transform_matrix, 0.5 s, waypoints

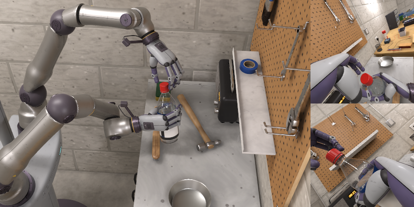R 624 113 162, 66 75 -2, 72 -63 29, 30, tips 14 20 135, 24 71 137, 5 61 137, -13 66 132. L 578 122 279, 12 -24 -96, -77 59 -24, 59, tips 17 -14 137, 26 -90 138, 5 -89 137, -15 -90 134. Camera 643 -985 1313, -6 69 -72, 100 9 0
right matrix: -0.205 0.720 0.663 0.624 0.210 -0.630 0.748 0.113 0.956 0.292 -0.022 0.162; gripper: 0.030; thumb: 0.014 0.020 0.135; index: 0.024 0.071 0.137; middle: 0.005 0.061 0.137; ring: -0.013 0.066 0.132
left matrix: -0.624 -0.772 0.117 0.578 -0.772 0.587 -0.245 0.122 0.120 -0.243 -0.963 0.279; gripper: 0.059; thumb: 0.017 -0.014 0.137; index: 0.026 -0.090 0.138; middle: 0.005 -0.089 0.137; ring: -0.015 -0.090 0.134

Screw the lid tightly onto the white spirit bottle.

right matrix: -0.194 0.723 0.663 0.625 0.206 -0.631 0.748 0.113 0.959 0.282 -0.026 0.163; gripper: 0.016; thumb: 0.019 0.046 0.131; index: 0.023 0.052 0.131; middle: 0.005 0.059 0.136; ring: -0.013 0.064 0.132
left matrix: -0.540 -0.834 0.116 0.574 -0.829 0.504 -0.242 0.130 0.143 -0.227 -0.963 0.312; gripper: 0.065; thumb: 0.016 -0.010 0.137; index: 0.026 -0.092 0.138; middle: 0.005 -0.092 0.138; ring: -0.016 -0.093 0.134
